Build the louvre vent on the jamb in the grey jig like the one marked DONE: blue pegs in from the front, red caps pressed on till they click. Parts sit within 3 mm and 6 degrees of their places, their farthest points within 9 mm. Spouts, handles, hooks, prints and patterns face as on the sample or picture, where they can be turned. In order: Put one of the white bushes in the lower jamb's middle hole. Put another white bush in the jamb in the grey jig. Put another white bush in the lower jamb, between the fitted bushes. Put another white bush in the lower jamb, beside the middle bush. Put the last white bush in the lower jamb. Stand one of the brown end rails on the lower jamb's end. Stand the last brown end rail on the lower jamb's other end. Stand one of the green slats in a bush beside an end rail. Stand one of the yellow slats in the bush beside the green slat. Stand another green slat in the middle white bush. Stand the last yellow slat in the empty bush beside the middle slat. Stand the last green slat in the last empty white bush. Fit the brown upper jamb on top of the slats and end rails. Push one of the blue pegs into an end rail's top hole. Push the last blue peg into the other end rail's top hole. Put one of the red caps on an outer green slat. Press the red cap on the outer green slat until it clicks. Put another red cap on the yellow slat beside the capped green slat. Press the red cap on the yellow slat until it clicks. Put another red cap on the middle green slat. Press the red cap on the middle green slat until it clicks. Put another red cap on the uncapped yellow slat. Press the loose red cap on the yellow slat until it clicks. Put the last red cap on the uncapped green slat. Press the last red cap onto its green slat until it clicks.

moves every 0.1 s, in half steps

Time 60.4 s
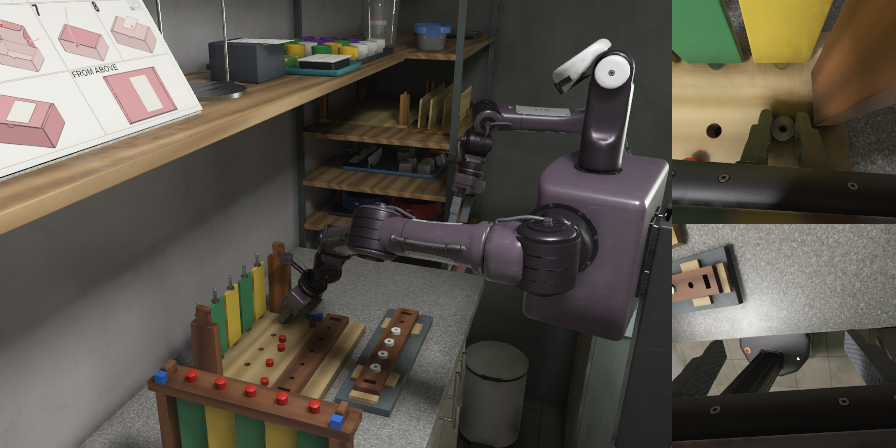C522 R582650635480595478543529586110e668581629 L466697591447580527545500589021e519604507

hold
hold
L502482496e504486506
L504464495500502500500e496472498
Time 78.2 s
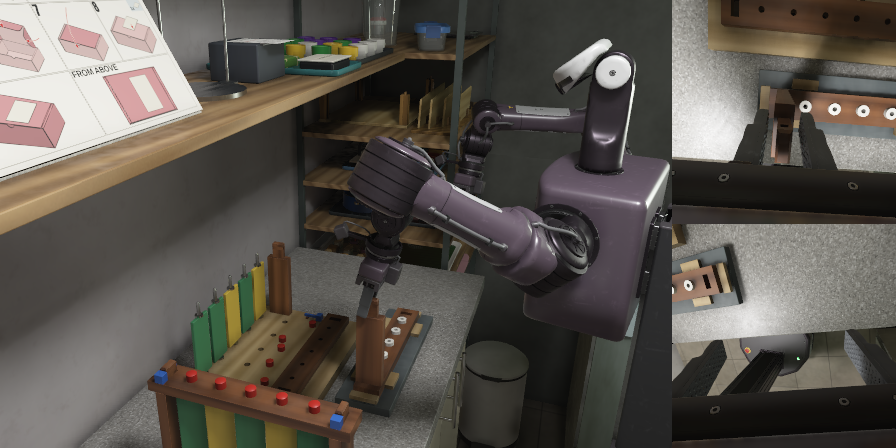C522 R582650635480595478543529586110e668580629 L515653523478597508535500593028e519560449

L463488511
L452486516
L458488513
L472492506
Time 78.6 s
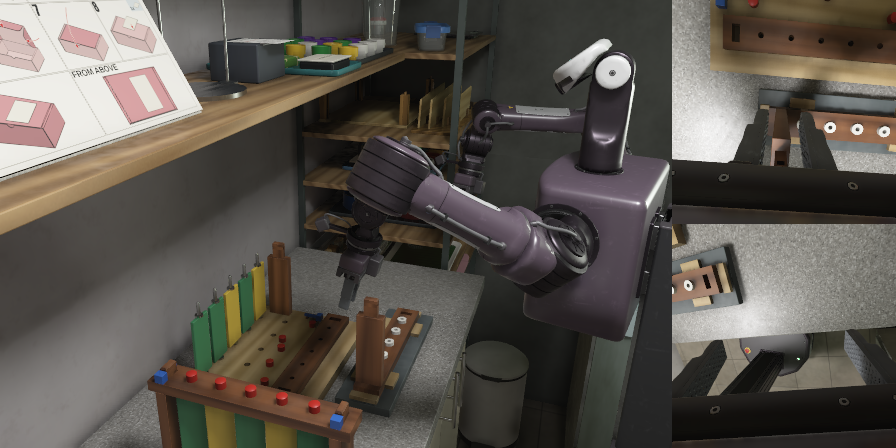C522 R582650635480595478543529586110e668580629 L505650527478597508535500594028e519560450

L487494503
hold
hold
hold
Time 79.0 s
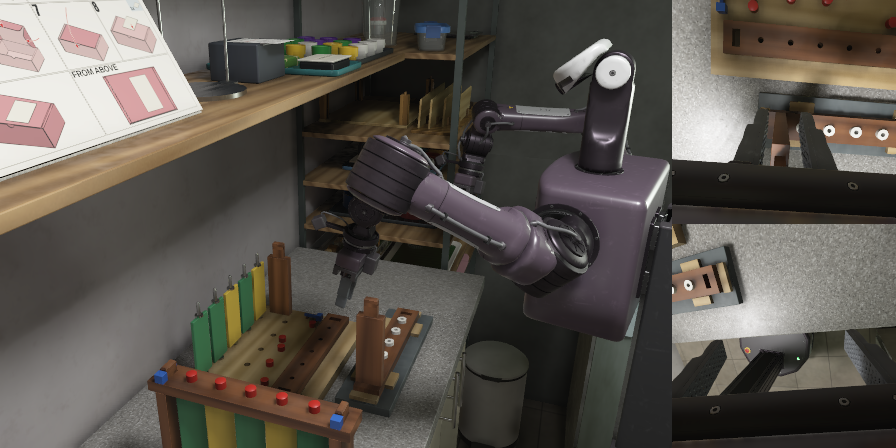C522 R582650635479595478543529586110e668581629 L504650527478597508535500593028e519560451

B500500499
B500500490
B500500474
B501499458
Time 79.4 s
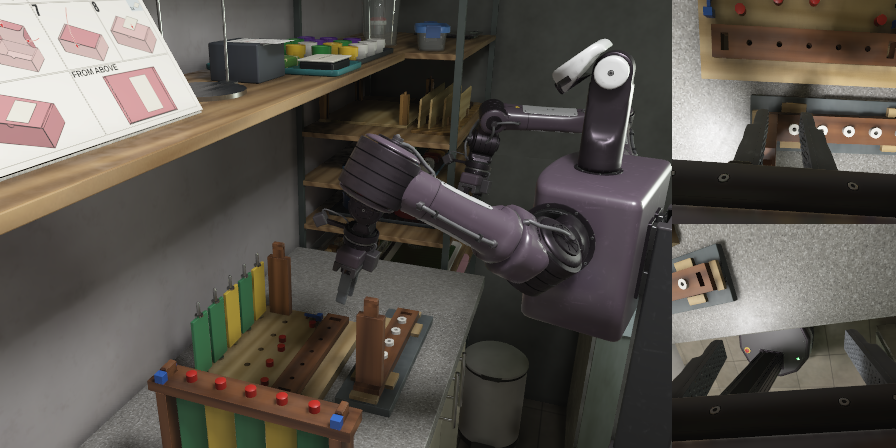C522 R589650637479596480548528583110e672580628 L505650533479597509540500591028e517560455

B501499446
L504498500 B501499438
B500499437
B500499444
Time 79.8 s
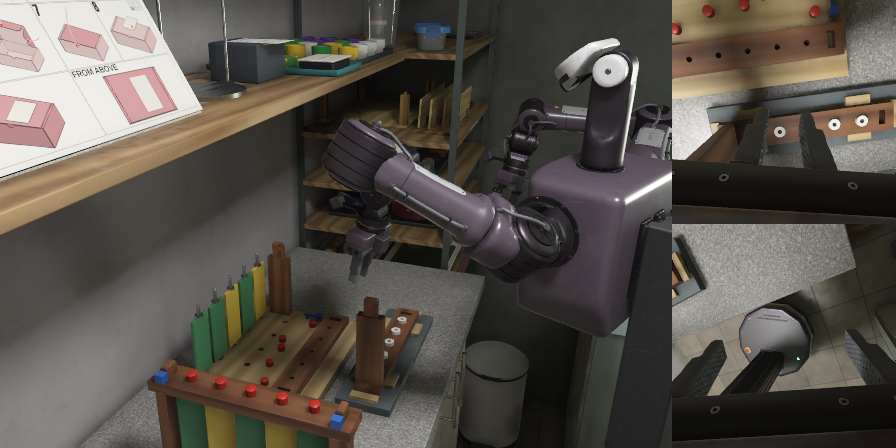C522 R615650643475595484562529573110e694581618 L513650557481597513557500582028e510560476

B501500455
B501500469
B500500486
hold
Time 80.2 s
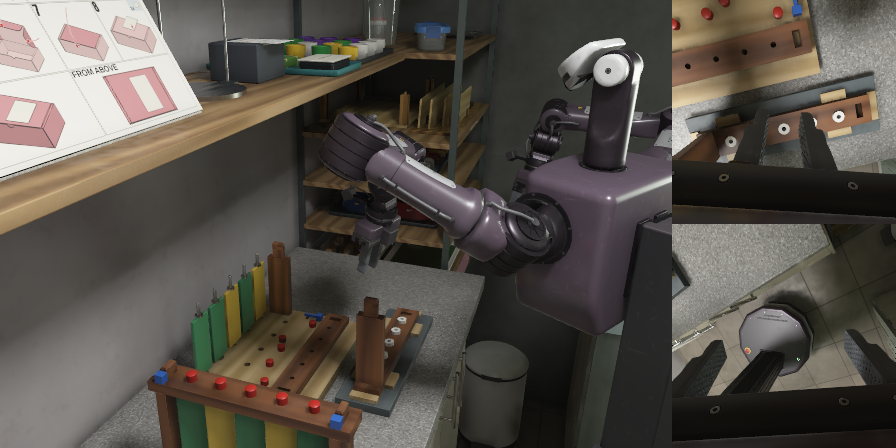C522 R625650644474595486568529568110e705580611 L517650565482597514563500578028e508560488

hold
hold
hold
hold
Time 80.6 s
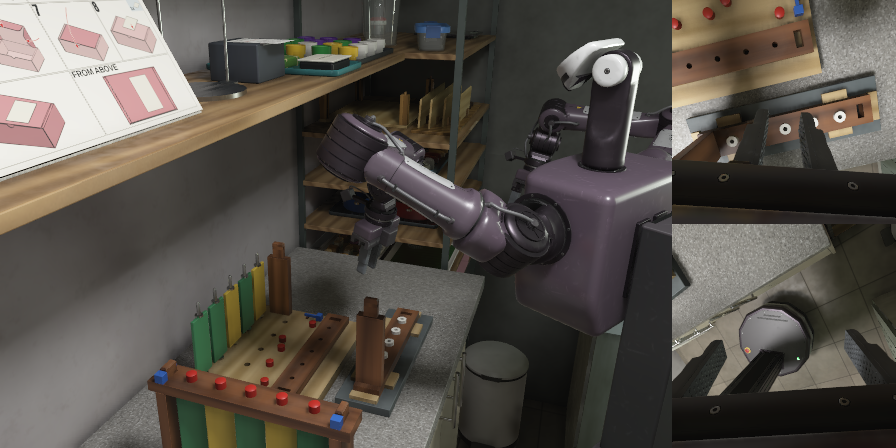C522 R625650644474595486568529568110e705581611 L517650565482597514563500578028e508560488

hold
hold
hold
L488498505502498501500
L473498518501496503500
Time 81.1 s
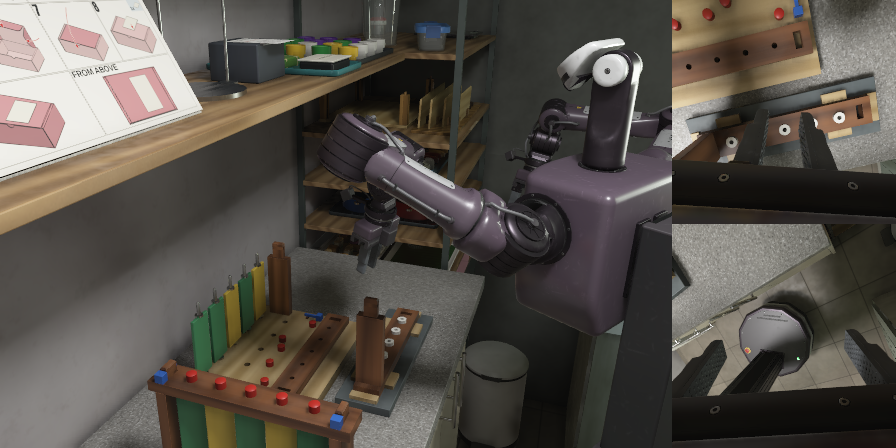C522 R625650644474595486568529568110e705581611 L516650566481597515562500578028e508560488

L453498537503494504500
L434496552504490506500
L423494558505486509500
L421494561506484510500e511500554
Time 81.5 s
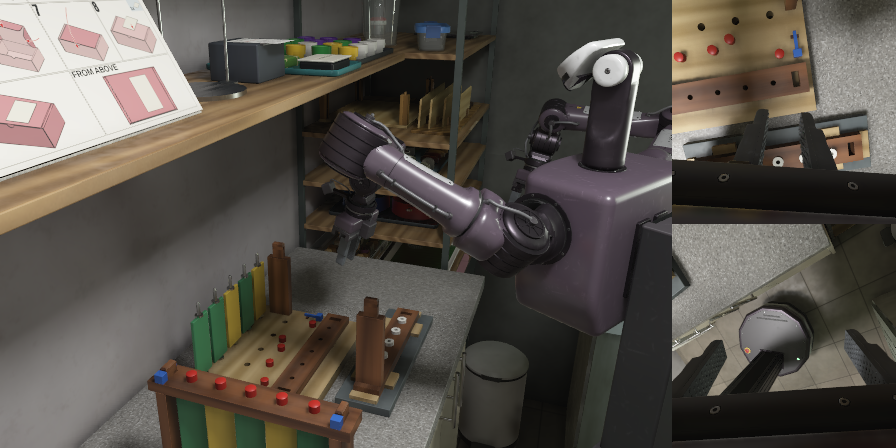C522 R625650644474595486568529568110e705580611 L503649577476596515556501583028e508561496

L421494561506484510500e514502558
L421492561506482510500e515510561
L417494560506482510500e516516563
L416494557508484511500e510528561
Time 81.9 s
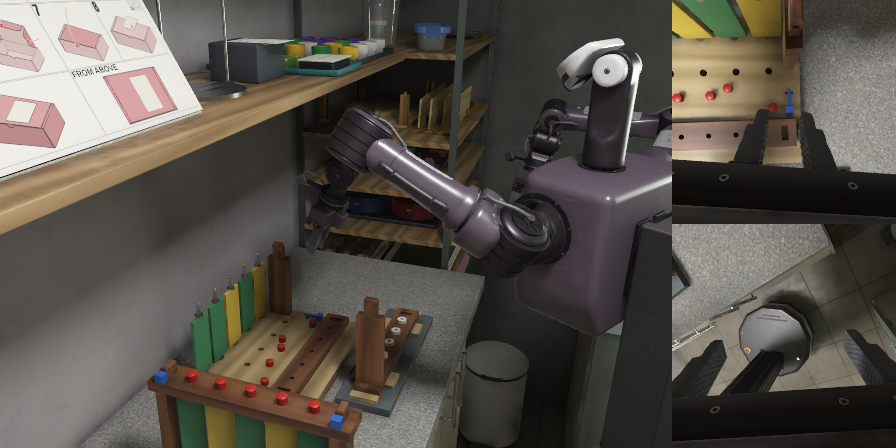C522 R625650644474595486568529568110e705581611 L485648591468593515545501589028e511562509

L415498550506486510500e506540556
L417502537505488507500
L437502525504492506500
L461500512503496504500
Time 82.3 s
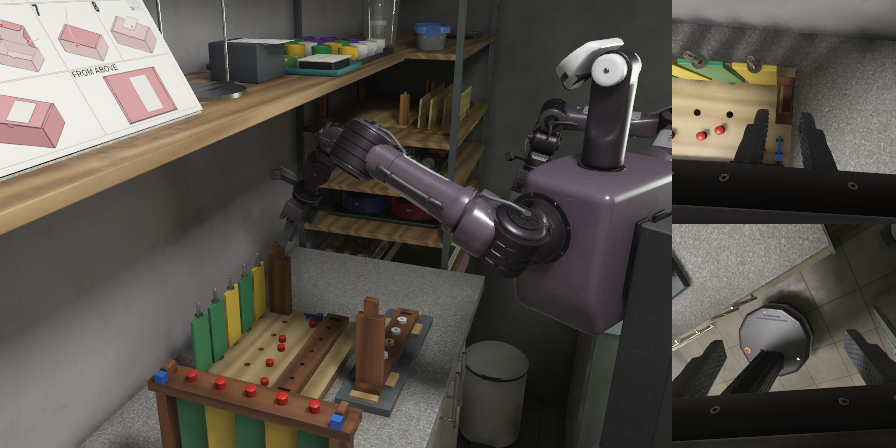C522 R625650644474595486568529568110e705581611 L468649600461591515536501593028e513569519

L483498503
hold
hold
hold
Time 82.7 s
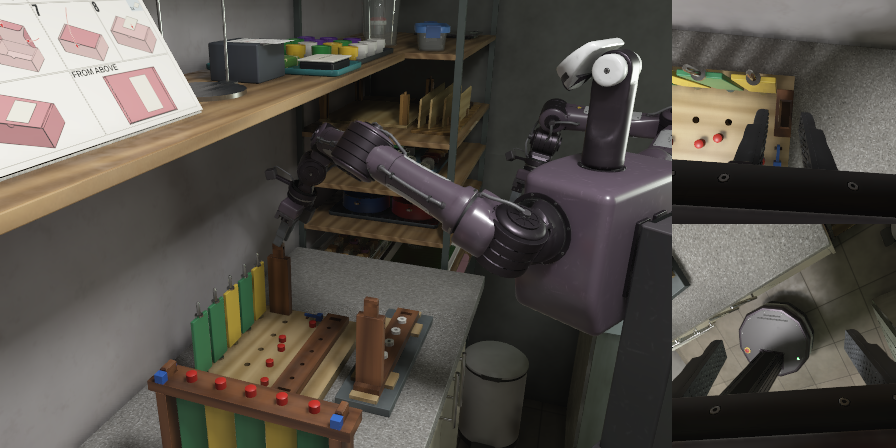C522 R625650644474595486568529568110e705581611 L466649601461591515536500593028e513570520

hold
hold
hold
hold
L501498494
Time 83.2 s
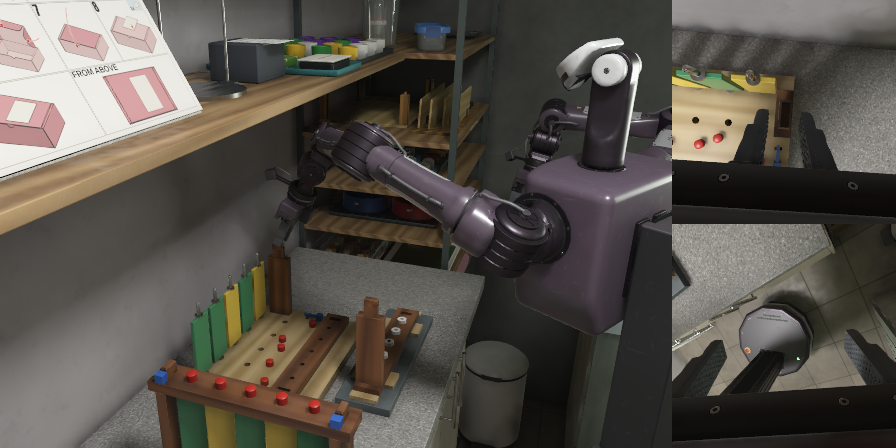C522 R625650644474595486568529568110e705581611 L465649601461591515536500593028e513570520

hold
hold
hold
L496508500
L490518502
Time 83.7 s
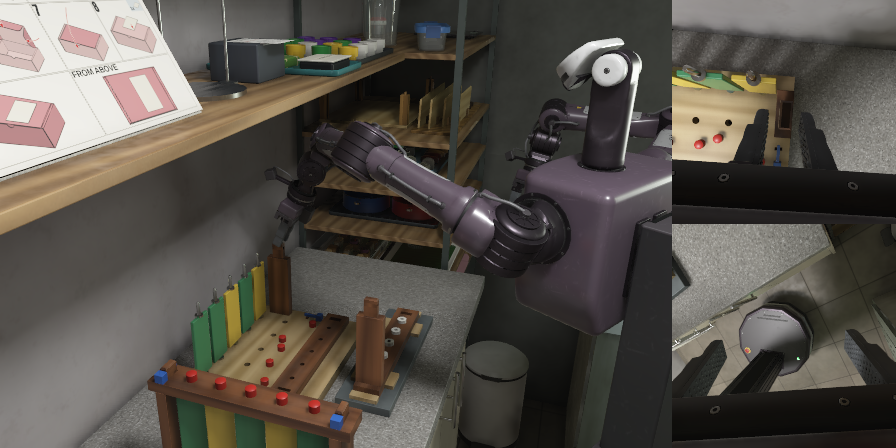C522 R625650644474595486568529568110e705581611 L465649601461591515536500593028e513570520

L485528504
L485532504e497538519
L491530500e494538513
L497524496e496526507
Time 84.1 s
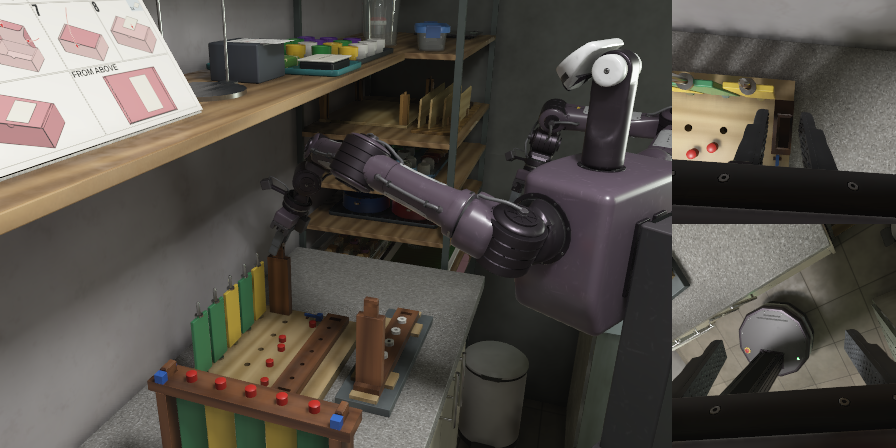C522 R625650644474595486568529568110e705581611 L462656603461591515536500593028e512576523

Le501514507
hold
hold
L500500496500498500472
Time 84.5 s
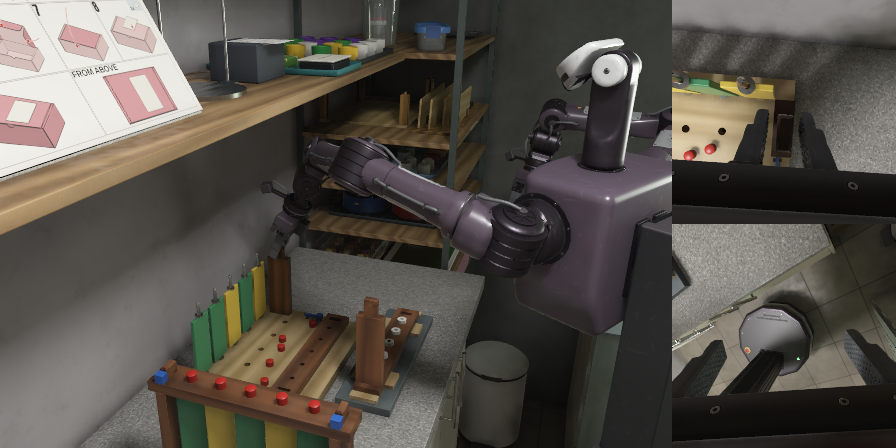C522 R625650644474595486568529568110e705581611 L462658603461591515536500593028e512577522

hold
hold
hold
hold
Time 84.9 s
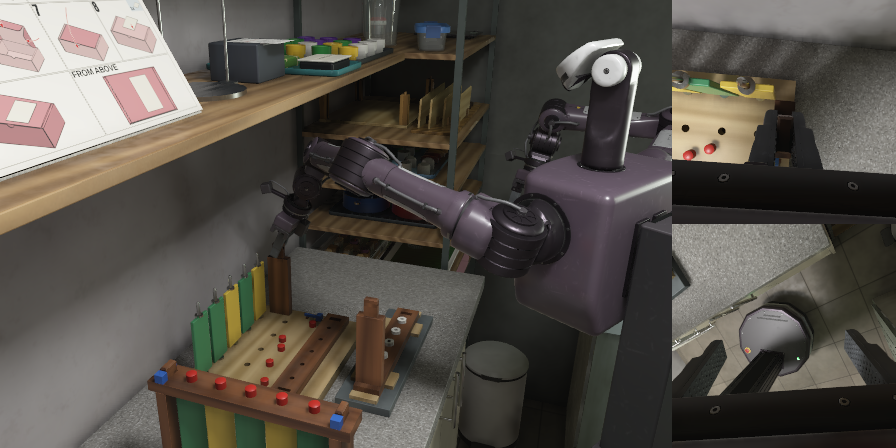C522 R625650644474595486568529568110e705581611 L462658603461591515535500594012e512578523

hold
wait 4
L503498495
hold
hold
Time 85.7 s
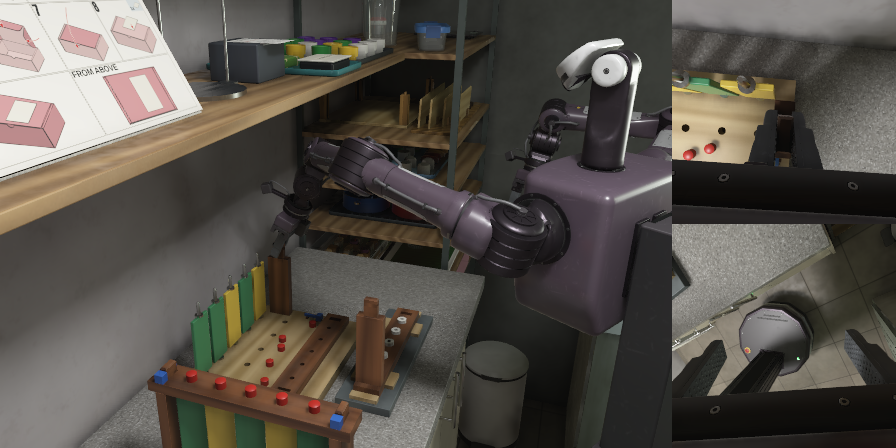C522 R625650644474595486568529568110e705581611 L462658603461591515535500594012e512578523

hold
L500480496
L502460496
L507436495
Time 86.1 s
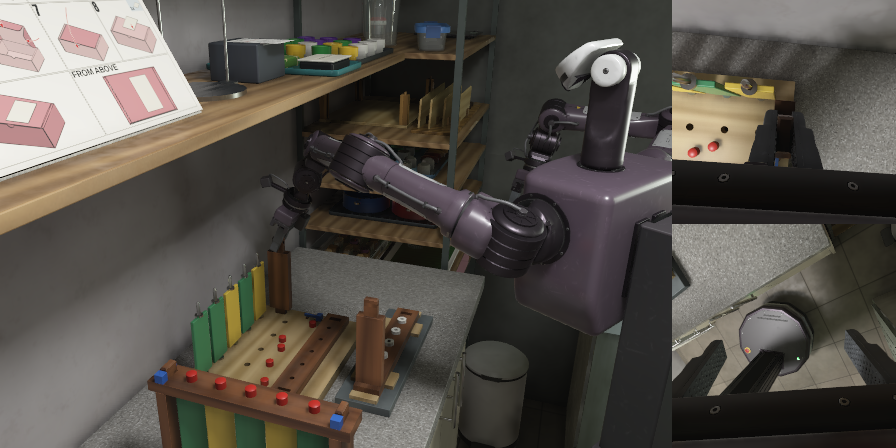C522 R625650644474595486568529568110e705581611 L463652603461591515535500594012e512576522

L520426492
L548442488
L579472485
L596490485
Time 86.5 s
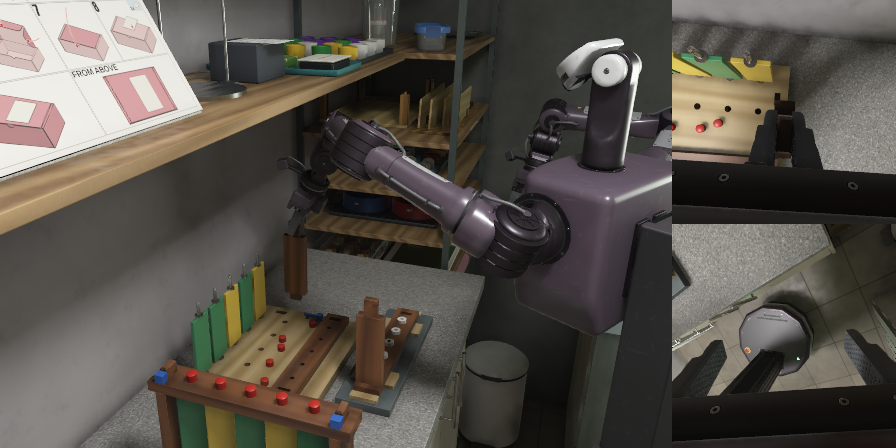C522 R625650644474595486568529568110e705581611 L476642601460591515535500594012e513569518

L603496486500500500500e510474494
L605500485e518468500
L608500484e523468507
L606500483e530466512
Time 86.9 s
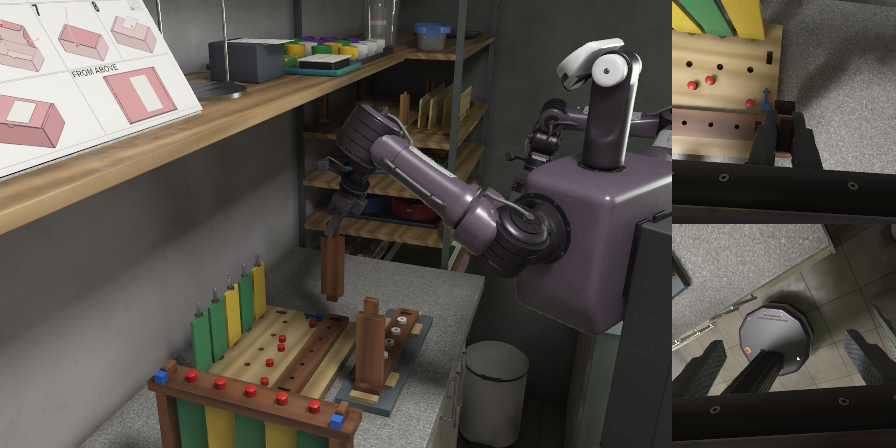C522 R625650644474595486568529568110e705581611 L496642599460590515535500594012e515562517

L606498483e539460517
L606500483e541464520
L606500483e547466523
L605500482e545474527
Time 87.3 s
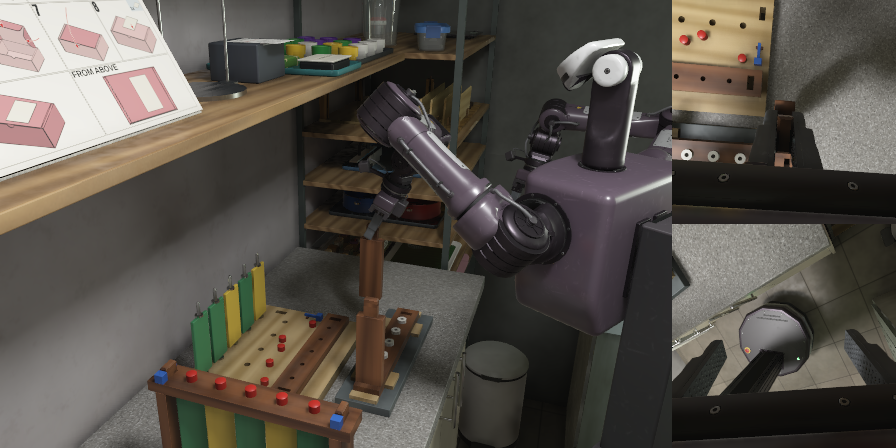C522 R625650644474595486568529568110e705581611 L523643595460590515535500594012e524553520

L602500483e549476528
L592502485e551476527
L575504488e541488525
L546510492e522502520
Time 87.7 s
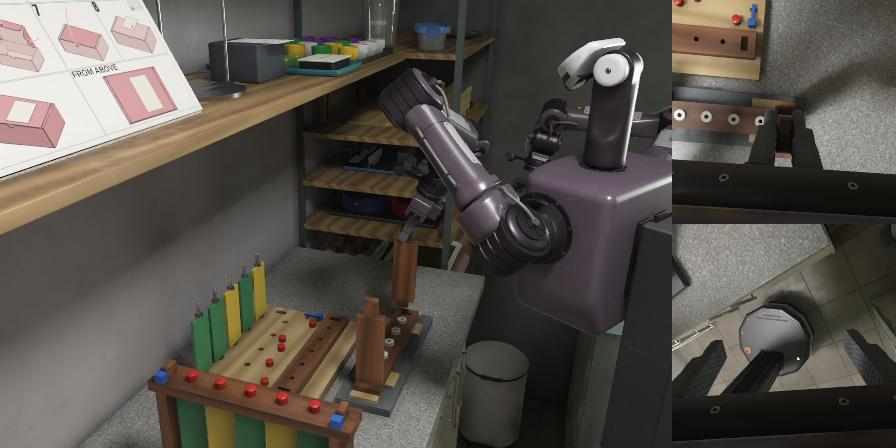C522 R625650644474595486568529568110e705580611 L540643593460590515535500594012e534548525

L519516494
L502514496
L497508496
hold
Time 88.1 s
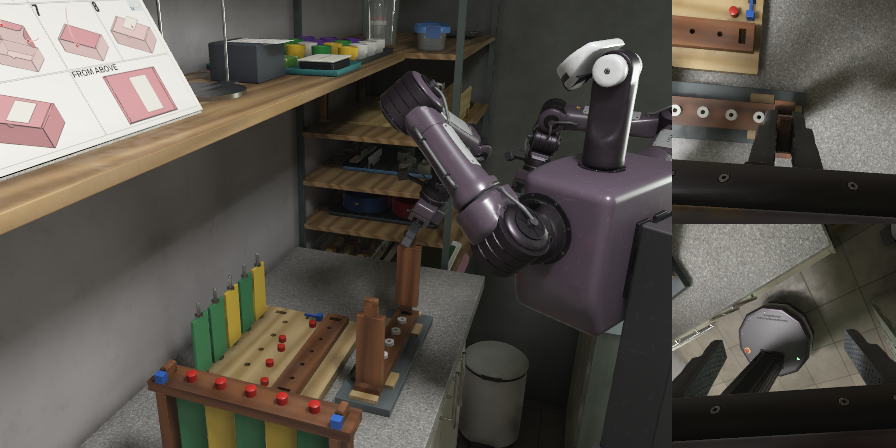C522 R625650644474596486568529568110e705580611 L543647593461591515535500594012e535549527

L502498496
hold
hold
hold
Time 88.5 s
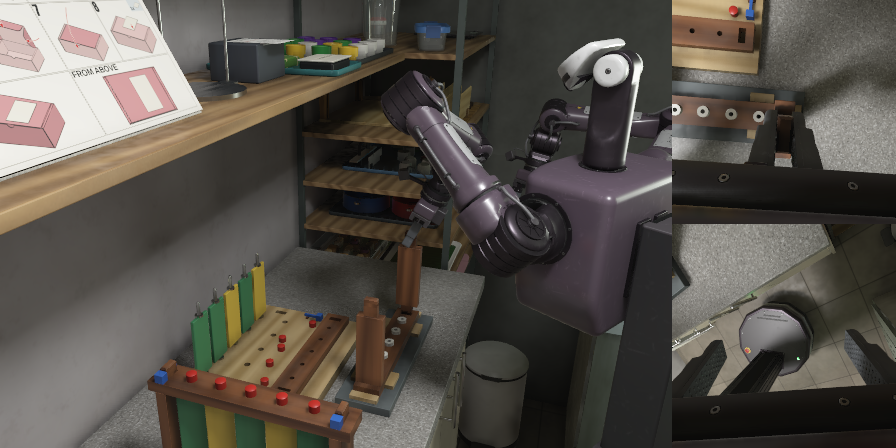C522 R625650644474595486568529568110e705581611 L543646593460591515535500594012e535549527

hold
L497498496
hold
L499498497
hold
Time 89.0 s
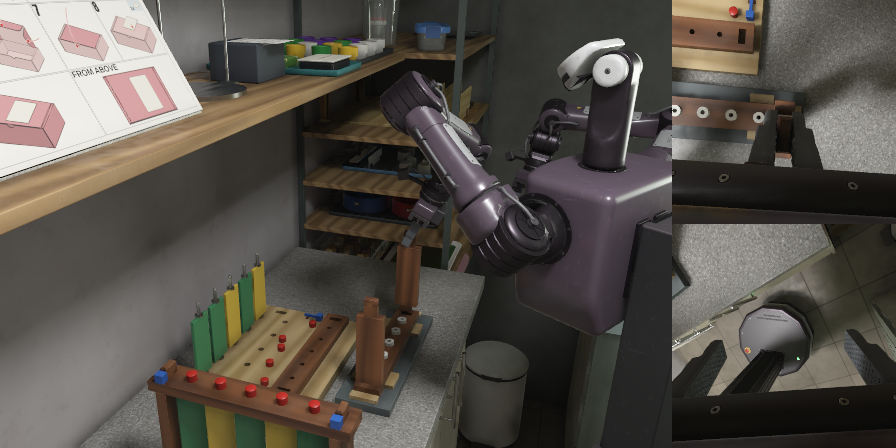C522 R625650644474595486568529568110e705581611 L543646593461591515535500594012e535550527

hold
L499506497
L499514497
L500518496
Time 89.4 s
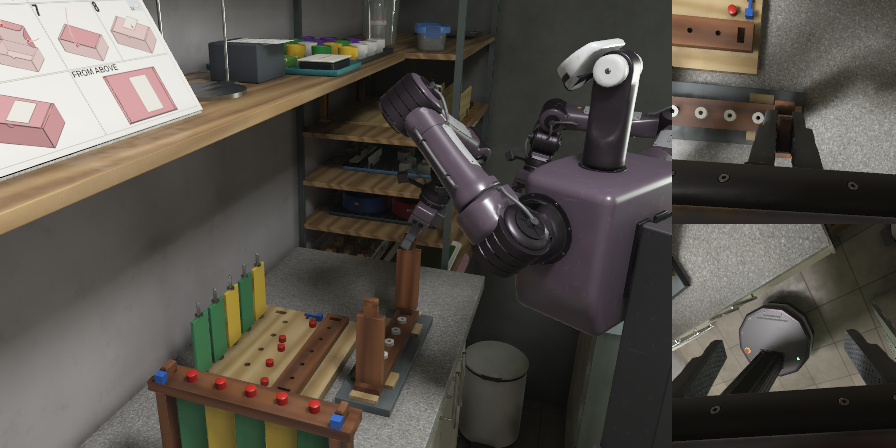C522 R625650644474595486568529568110e705581611 L542649593461591515535500594012e535550528

L500514496
L500510496
hold
hold
